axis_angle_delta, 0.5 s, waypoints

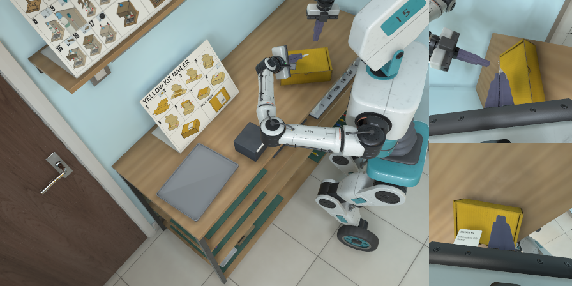R 377 -348 150, 12 6 -99, -91 -38 -14, 0. L 410 -186 177, -26 -83 -49, -33 56 -76, 0. Base. Camera 85 995 1400, 34 -45 -83, -90 -40 -15

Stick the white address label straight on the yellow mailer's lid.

right position: 0.0 0.0 -0.1; rotation: 0.93 -0.29 0.20 0.1
left position: -0.4 -6.6 -0.2; rotation: -0.02 0.00 -1.00 7.1; gripper: 0.0
base: 0.0 0.0 0.0
